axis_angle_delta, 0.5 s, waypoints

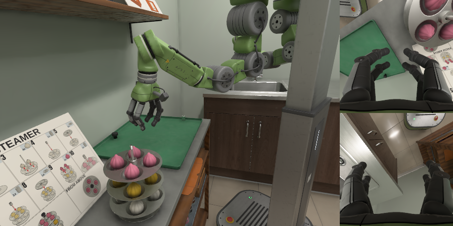R 410 -342 212, 0 0 -100, 0 100 0, 126, tips 18 -74 147, 18 74 147, -18 74 147, -18 -74 147. L 204 626 227, 19 2 -98, -3 100 2, 29, tips 19 23 146, 18 -23 147, -18 -23 146, -18 22 146. Base. Camera -342 1002 490, 70 -63 -33, -68 -73 -5

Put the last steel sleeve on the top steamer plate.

right position: 0.0 -0.1 0.0; rotation: 1.00 0.06 0.03 0.2; index: 0.0 0.0 0.0; middle: 0.0 0.0 0.0; ring: 0.0 0.0 0.0
left position: 8.0 -11.8 -3.3; rotation: 0.03 -0.19 0.98 31.5; gripper: 3.0; index: 0.0 0.0 0.0; middle: 0.0 0.0 0.0; ring: 0.0 0.0 0.0
base: 0.0 0.0 0.0
